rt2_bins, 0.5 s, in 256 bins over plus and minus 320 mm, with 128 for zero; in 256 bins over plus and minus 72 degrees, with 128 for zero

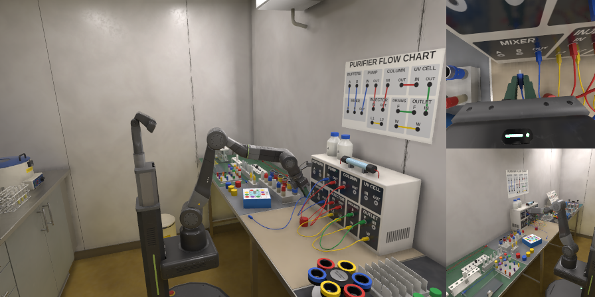R 639 -185 114, 49 -1 -87, -2 -100 0, 13. Base. Camera -112 -1289 683, 26 94 -23, 96 -28 -4

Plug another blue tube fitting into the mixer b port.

0 135 128 122 128 128 128 255 128 128 128
